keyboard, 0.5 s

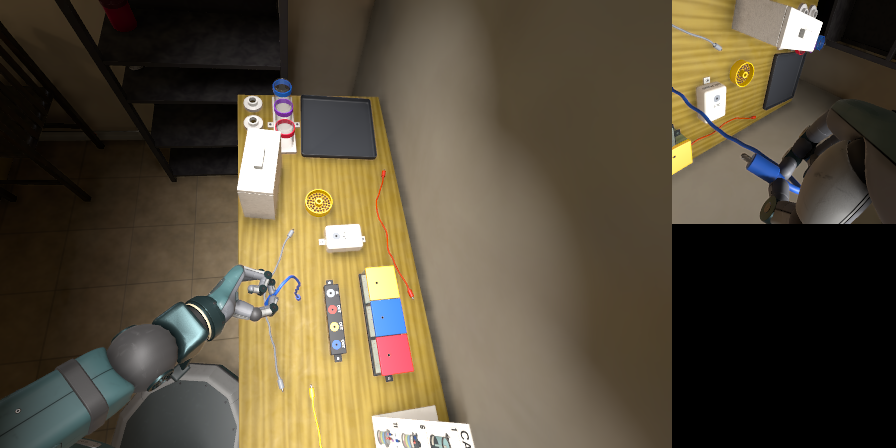R -21 589 113, 87 49 3, -19 28 94, 0, tips 18 34 107, 19 51 108, 7 45 62. Base. Camera 1818, 13 91 39, 99 -14 0

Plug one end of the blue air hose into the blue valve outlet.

> d3 f71 s22 k1 e2 j1
